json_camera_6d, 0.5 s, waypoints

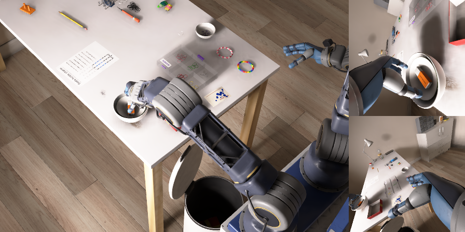R 379 -195 1641, -91 31 26, 0 -64 77, 81, tips 13 -10 103, 18 89 104, 3 90 105, -11 90 102. L -157 -55 1773, -38 54 75, 7 83 -56, 46, tips 11 1 104, 13 -77 106, 6 -38 53, -9 -36 47. Camera 2226, 1 -59 -81
{"right": {"position": [0.379, -0.195, 1.641], "rotation": [-0.406, -0.699, -0.589, -0.002, -0.644, 0.765], "gripper": 0.081, "thumb": [0.013, -0.010, 0.103], "index": [0.018, 0.089, 0.104], "middle": [0.003, 0.090, 0.105], "ring": [-0.011, 0.090, 0.102]}, "left": {"position": [-0.157, -0.055, 1.773], "rotation": [0.921, 0.163, 0.353, 0.066, 0.829, -0.556], "gripper": 0.046, "thumb": [0.011, 0.001, 0.104], "index": [0.013, -0.077, 0.106], "middle": [0.006, -0.038, 0.053], "ring": [-0.009, -0.036, 0.047]}}

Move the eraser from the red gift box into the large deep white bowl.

{"right": {"position": [0.379, -0.195, 1.641], "rotation": [-0.406, -0.698, -0.590, -0.003, -0.645, 0.765], "gripper": 0.081, "thumb": [0.013, -0.010, 0.103], "index": [0.018, 0.089, 0.104], "middle": [0.003, 0.090, 0.105], "ring": [-0.011, 0.090, 0.102]}, "left": {"position": [-0.125, -0.080, 1.677], "rotation": [0.924, 0.164, 0.347, 0.064, 0.825, -0.561], "gripper": 0.049, "thumb": [0.012, 0.002, 0.104], "index": [0.013, -0.080, 0.106], "middle": [0.006, -0.037, 0.061], "ring": [-0.009, -0.034, 0.055]}}
